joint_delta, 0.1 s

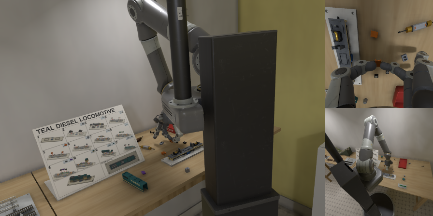R joints -36 52 -24 128 -90 -22 97, 429 87 48, 0 1 -100, 91 43 0, 8, tips 0 -19 158, 30 108 170, 0 13 161, -30 107 170. Torso joints 962. Base. Camera -765 371 596, 94 -20 -29, -23 -97 -9

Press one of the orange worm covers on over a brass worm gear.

R512443464544448464518492t500506497i500501499m500489495r500491505 B500500500
